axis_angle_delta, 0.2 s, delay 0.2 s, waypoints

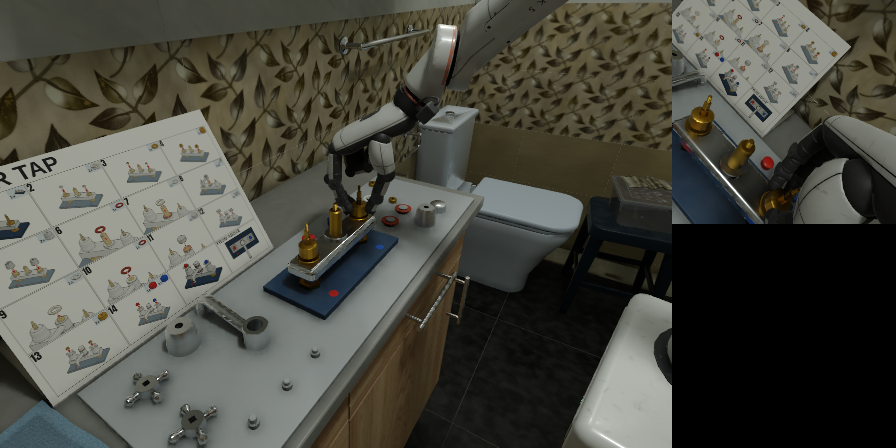R 619 20 106, 1 1 -100, 91 42 1, 19, tips 22 44 176, 34 83 178, 9 84 178, -14 58 82, -30 58 74. Base. Camera 192 515 453, 60 -61 -52, -72 -69 -2

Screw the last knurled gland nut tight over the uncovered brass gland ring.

position: 0.0 -0.2 0.0; rotation: -0.03 0.00 -1.00 16.4; gripper: 0.4; thumb: 0.3 3.6 -1.3; index: -0.4 -1.8 -0.7; middle: -0.2 -1.7 -0.8; ring: -0.1 0.2 -0.2; little: 0.0 0.1 -0.2
base: 0.0 0.0 0.0
